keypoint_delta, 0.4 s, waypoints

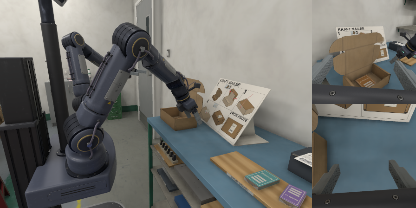R 187 299 819, 47 87 18, 35 0 -94, 87. L -99 104 1160, 94 7 -34, -34 2 -94, 110. Base. Camera 406, 0 26 96, 100 0 0

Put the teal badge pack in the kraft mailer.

R543505339497500499497501499 L500500500500500499500500499 B500500500
